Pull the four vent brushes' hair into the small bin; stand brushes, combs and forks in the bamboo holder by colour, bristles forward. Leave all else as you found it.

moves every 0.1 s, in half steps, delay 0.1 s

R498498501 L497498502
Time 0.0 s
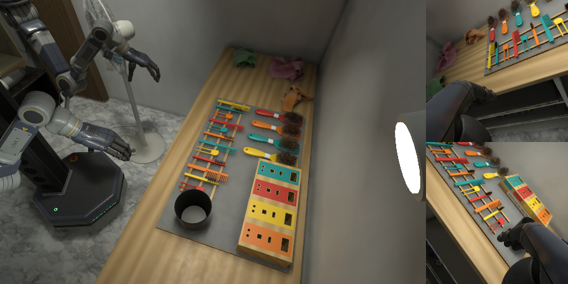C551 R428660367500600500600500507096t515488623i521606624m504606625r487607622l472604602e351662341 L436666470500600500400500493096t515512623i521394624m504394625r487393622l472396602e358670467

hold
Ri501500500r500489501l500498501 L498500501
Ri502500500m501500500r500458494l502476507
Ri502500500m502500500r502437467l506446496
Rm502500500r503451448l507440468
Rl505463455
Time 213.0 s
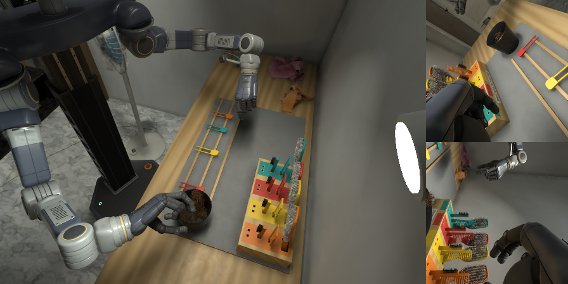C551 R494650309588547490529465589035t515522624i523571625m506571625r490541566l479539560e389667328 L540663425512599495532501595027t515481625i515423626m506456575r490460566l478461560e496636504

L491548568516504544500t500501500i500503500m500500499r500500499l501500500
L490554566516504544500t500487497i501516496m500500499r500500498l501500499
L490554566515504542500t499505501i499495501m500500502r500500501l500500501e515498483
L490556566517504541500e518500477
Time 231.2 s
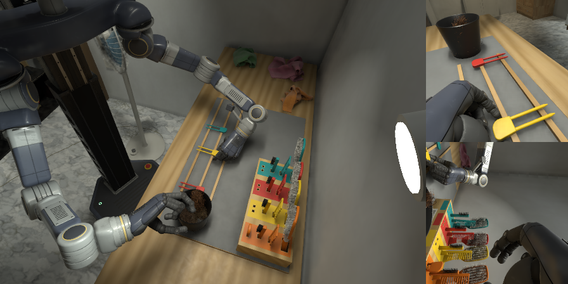C551 R494650309588547490529465589035t515522624i523571625m506571625r490541566l479539560e388667328 L517705401453587517536501593023t515479624i514426625m507456574r490460566l479461560e503653473

Li501501500
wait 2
Lt501495500i501506500
Lt500495500
Lt500495500
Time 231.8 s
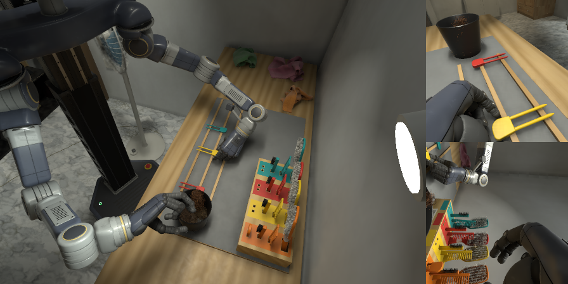C551 R494650309587547490529465589035t515522624i523571625m506571625r490541566l479539560e388667328 L517705401453587517536502593021t515477624i514427626m507456574r490460566l479461560e503653473

Lt500496500i501507500
Lt500496500i501507500
Lt500496500i501508499
Lt500499500i501505499
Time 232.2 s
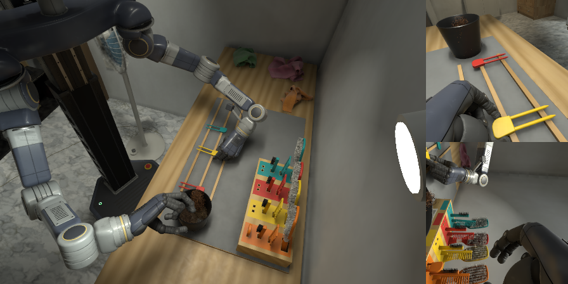C551 R494650309587547490529465589035t515522624i523571625m506571625r490541566l479539560e388667328 L517705401453587517536502593014t515473625i515431626m507456574r490460566l479461560e503653473

Lt500494498i501510497m500500499r500500499l500500499
Lt501488496i502514496m500500497r500500497l500500497
Lt501485496i502516496l501500497
L496490500m500500497r500500497l501499497e507490500
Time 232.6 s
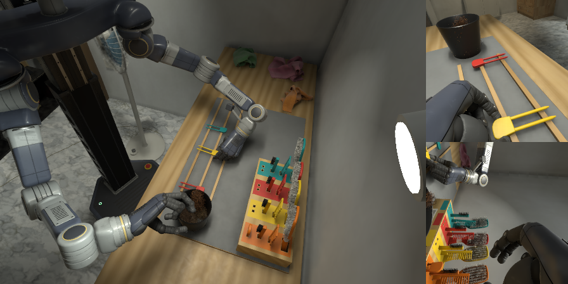C551 R494650309588547490529465589035t515522624i523571625m506571625r490541566l479539560e388667328 L517705401453587517536502593013t515472624i515433625m507456572r490460564l479461558e503653473

L496472500m500500497r500500497l501499497
L497460502m500500497
L498458501t501490497i502510497m500500497r500500497l500500498
L498468501t501494498i501507498m500500497l500500498
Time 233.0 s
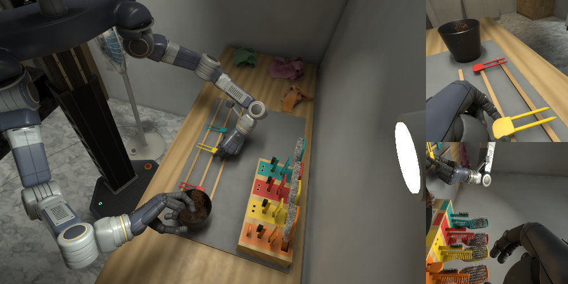C551 R494650309588547490529465589035t515522624i523571625m506571625r490541566l479539560e388667328 L517699402453587517536501593013t515472624i515434626m507456569r490460561l479460554e504650475

L498484501m500500497r500499497l500499498
Lt501493499
Li501506499r500499499
hold
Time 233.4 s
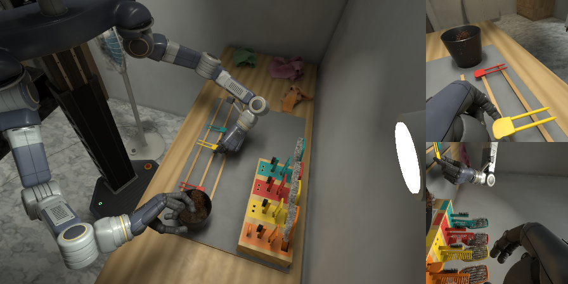C551 R494650309588547490529465589035t515522624i523571625m506571625r490541566l479539560e388667328 L517696402453587517536502593014t515473624i515434625m507456565r490459558l479459552e505650476

L496482500496500490500
L494452502489498471500
L498434489483496459500e491482549
L506434468483496454500e501476528
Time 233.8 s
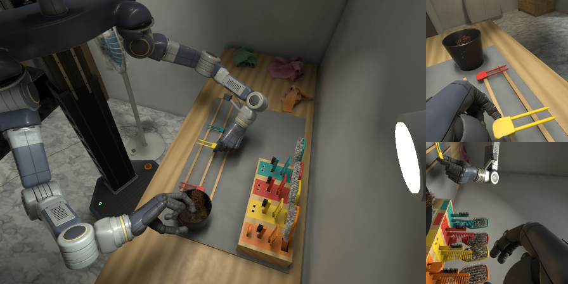C551 R494650309587547490529465589035t515522624i523571625m506571625r490541566l479539560e388667328 L517690401466593511536502593013t515472624i515433626m507456565r490459558l479459552e503648483

L514440448483498454500i501508498r499499500e513476501
L521446432483498454500e519478485
L525448424483496454500t501492498i501509498e523476476
L525448424481496455500t501490498i501510498m500499499r500499499l500499500e522474472
